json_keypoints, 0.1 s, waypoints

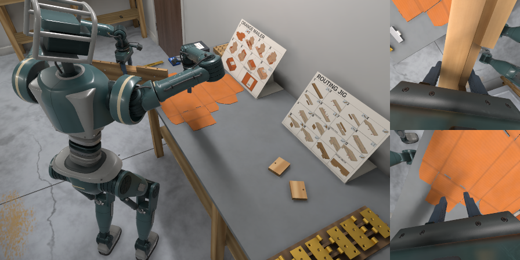R 469 -293 148, 0 -1 -100, 100 6 0, 40. L 481 62 179, 0 -1 -100, -100 -7 0, 58. Base. Camera -696 -728 1064, 67 24 -70, 32 -95 -2
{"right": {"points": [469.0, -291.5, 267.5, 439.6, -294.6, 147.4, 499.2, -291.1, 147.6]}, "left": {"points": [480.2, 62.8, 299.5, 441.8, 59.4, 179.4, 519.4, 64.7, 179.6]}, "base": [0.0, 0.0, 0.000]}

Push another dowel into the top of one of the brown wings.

{"right": {"points": [468.8, -291.6, 267.3, 439.5, -294.1, 147.2, 499.1, -290.0, 147.4]}, "left": {"points": [481.3, 63.1, 302.0, 461.9, 60.8, 182.1, 499.8, 63.4, 181.9]}, "base": [7.1, 0.8, 0.009]}
